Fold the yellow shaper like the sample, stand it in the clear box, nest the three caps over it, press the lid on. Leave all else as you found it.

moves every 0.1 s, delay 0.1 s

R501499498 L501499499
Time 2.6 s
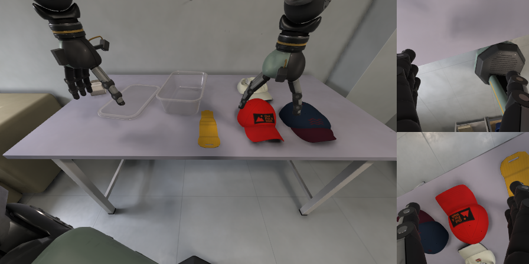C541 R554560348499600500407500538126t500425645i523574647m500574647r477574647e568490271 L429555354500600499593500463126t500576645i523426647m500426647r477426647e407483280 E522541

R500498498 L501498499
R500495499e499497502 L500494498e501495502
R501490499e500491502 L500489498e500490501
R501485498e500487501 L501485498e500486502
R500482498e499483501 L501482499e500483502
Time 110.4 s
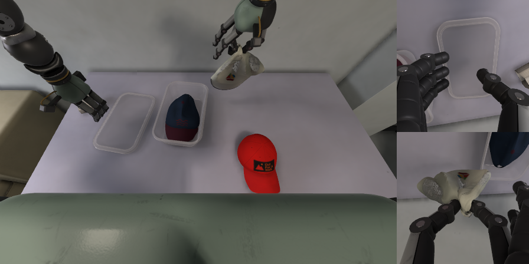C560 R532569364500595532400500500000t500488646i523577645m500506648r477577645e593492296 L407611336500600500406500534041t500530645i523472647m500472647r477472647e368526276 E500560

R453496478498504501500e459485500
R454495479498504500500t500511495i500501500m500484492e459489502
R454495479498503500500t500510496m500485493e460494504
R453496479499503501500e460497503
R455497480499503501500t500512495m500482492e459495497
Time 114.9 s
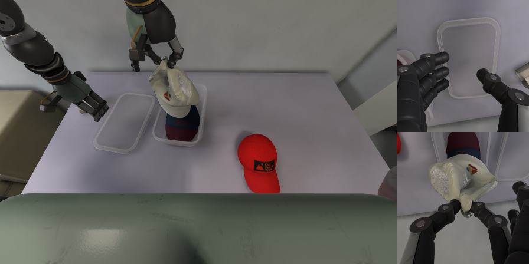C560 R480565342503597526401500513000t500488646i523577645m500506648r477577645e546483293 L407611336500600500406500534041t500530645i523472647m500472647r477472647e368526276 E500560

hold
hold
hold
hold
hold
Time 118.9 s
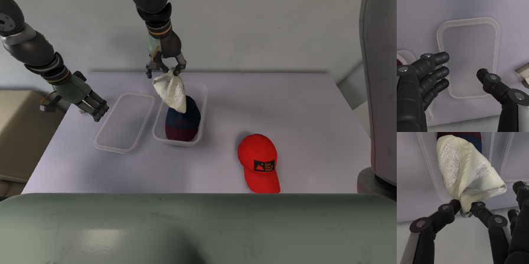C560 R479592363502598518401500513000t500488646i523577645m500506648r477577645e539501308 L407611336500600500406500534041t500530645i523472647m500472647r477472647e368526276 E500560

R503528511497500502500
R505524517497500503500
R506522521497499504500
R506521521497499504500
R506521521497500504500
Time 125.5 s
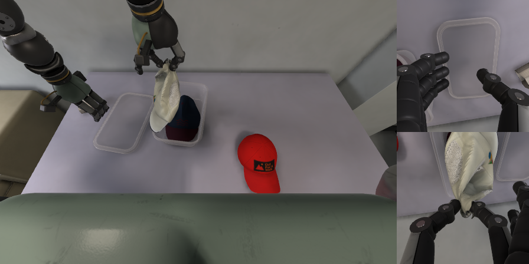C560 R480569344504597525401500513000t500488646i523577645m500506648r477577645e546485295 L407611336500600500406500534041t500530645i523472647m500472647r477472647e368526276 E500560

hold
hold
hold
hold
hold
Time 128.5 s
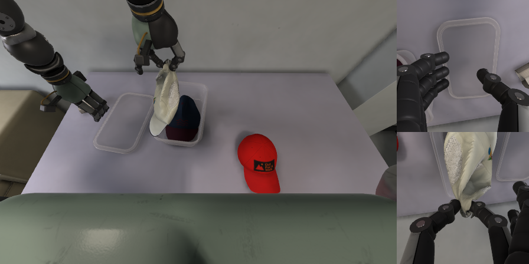C560 R480569344504597525401500513000t500488646i523577645m500506648r477577645e546485295 L407611336500600500406500534041t500530645i523472647m500472647r477472647e368526276 E500560

hold
hold
hold
hold
hold
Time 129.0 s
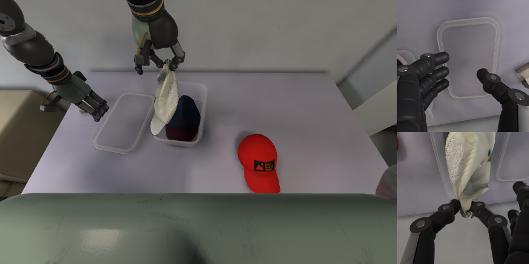C560 R480569344504597525401500513000t500488646i523577645m500506648r477577645e546485295 L407611336500600500406500534041t500530645i523472647m500472647r477472647e368526276 E500560

hold
hold
hold
hold
hold
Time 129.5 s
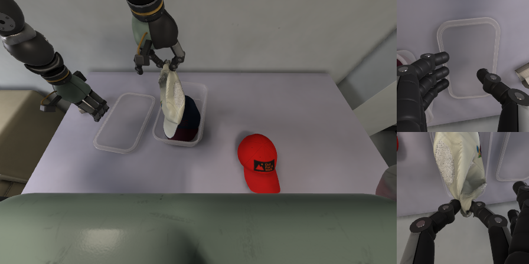C560 R481569344504597525401500513000t500488646i523577645m500506648r477577645e546485295 L407611336500600500406500534041t500530645i523472647m500472647r477472647e368526276 E500560

hold
hold
hold
hold
hold
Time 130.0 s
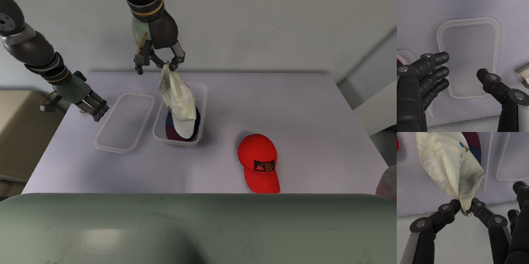C560 R481569344504597525401500513000t500488646i523577645m500506648r477577645e546485295 L407611336500600500406500534041t500530645i523472647m500472647r477472647e368526276 E500560

hold
hold
hold
hold
hold
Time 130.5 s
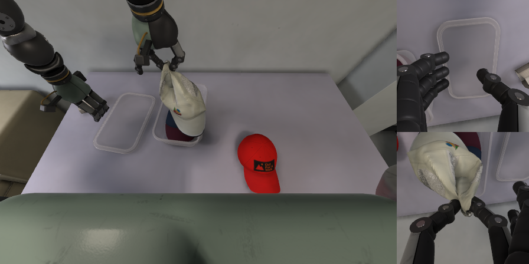C560 R480569344504597525401500513000t500488646i523577645m500506648r477577645e546485295 L407611336500600500406500534041t500530645i523472647m500472647r477472647e368526276 E500560

hold
hold
hold
hold
hold
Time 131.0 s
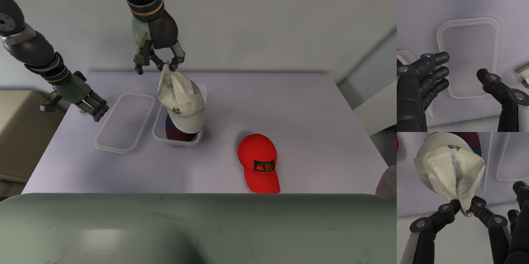C560 R480569344504597525401500513000t500488646i523577645m500506648r477577645e546485295 L407611336500600500406500534041t500530645i523472647m500472647r477472647e368526276 E500560

hold
hold
hold
hold
hold
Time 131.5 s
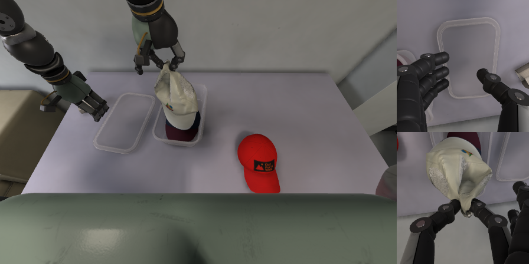C560 R480569344504597525401500513000t500488646i523577645m500506648r477577645e546485295 L407611336500600500406500534041t500530645i523472647m500472647r477472647e368526276 E500560

hold
hold
hold
hold
hold
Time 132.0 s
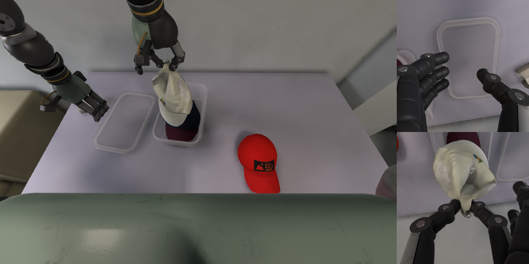C560 R480569344504597525401500513000t500488646i523577645m500506648r477577645e546485295 L407611336500600500406500534041t500530645i523472647m500472647r477472647e368526276 E500560

hold
hold
R502500499500496500500
R503500499500492500500
R503500499500491500500
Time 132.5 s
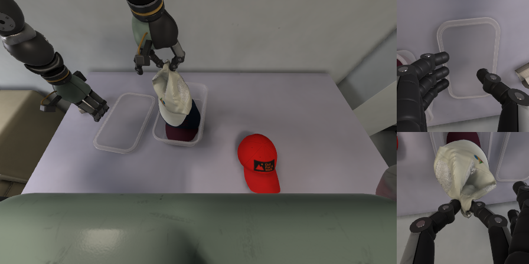C560 R481570344503597525401500511000t500488646i523577645m500506648r477577645e547485295 L407611336500600500406500534041t500530645i523472647m500472647r477472647e368526276 E500560

R503499499500492500500
R503500499500491500500
R503500499501491500500
R503500499500491500500
R502500498500491500500
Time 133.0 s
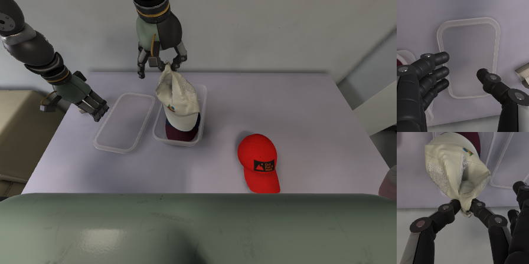C560 R482570345499597526400500494000t500488646i523577645m500506648r477577645e551484295 L407611336500600500406500534041t500530645i523472647m500472647r477472647e368526276 E500560

R503500499500491500500
R503500499500491501500
R503500499500491501500
R503500499500492500500
R503499499500492500500e502498499
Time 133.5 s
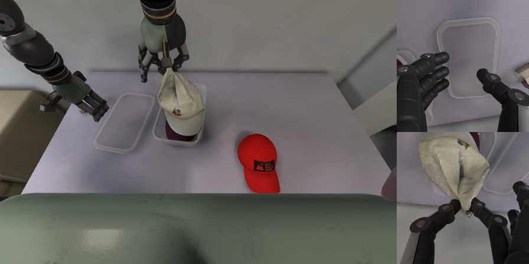C560 R482571345493597525403500475000t500488646i523577645m500506648r477577645e556484296 L407611336500600500406500534041t500530645i523472647m500472647r477472647e368526276 E500560

R502500499500491500500
R503500499500491500500
R503500499500491500500
R503500499500491500500
R503500499500491500500
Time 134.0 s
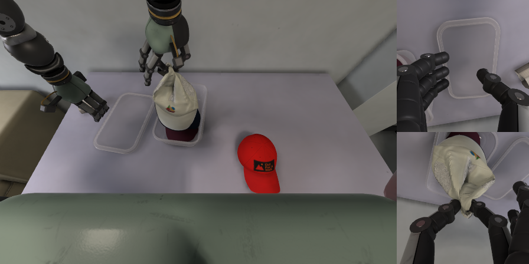C560 R483571345490597524409500459000t500488646i523577645m500506648r477577645e559484296 L407611336500600500406500534041t500530645i523472647m500472647r477472647e368526276 E500560

R503500499500491500500
R503500498500491500500
R503500498500491500500
R503500499500492500500
R503500500500492500500
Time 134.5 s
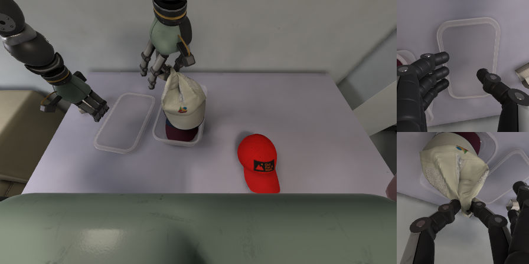C560 R484572345486597522416500445000t500488646i523577645m500506648r477577645e562484296 L407611336500600500406500534041t500530645i523472647m500472647r477472647e368526276 E500560

R502500499500492500500
R502499499500495500500
R502499499500498500500
hold
hold
